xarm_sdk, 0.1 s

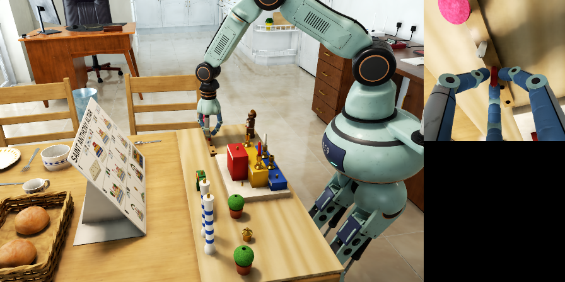R 443 -270 59, 1 0 -100, -63 77 0, 15, tips 0 -16 146, 13 8 147, -13 8 147. Base. Camera 636 922 663, -15 -87 -47, -98 18 -2
arm.set_servo_cartesian([443.4, -270.2, 59.2, -179.7, 0.4, -140.7])
arm.set_gripper_position(90)
arm.move_thumb(0.0, -16.0, 146.3)
arm.move_index(13.3, 7.8, 146.7)
arm.move_middle(-13.0, 7.7, 146.9)
base.move(0.0, 0.0, 0.0)

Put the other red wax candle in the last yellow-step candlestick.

arm.set_gripper_position(35)
arm.move_thumb(0.0, -12.0, 146.3)
arm.move_index(9.5, 5.3, 146.7)
arm.move_middle(-8.0, 4.7, 146.9)
